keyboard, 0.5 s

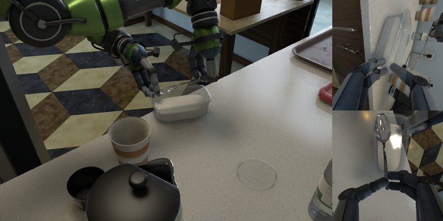R 82 422 650, -3 100 9, -33 -9 94, 0, tips 0 -8 129, 12 8 131, -12 8 130. L -44 475 680, 47 55 -70, 31 -84 -45, 5, tips 0 14 146, 12 -12 146, -12 -5 146. Camera 534, -2 63 78, 100 2 0

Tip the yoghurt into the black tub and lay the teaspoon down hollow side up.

R> d31 f16 w20 i4 e1 l13 L> x5
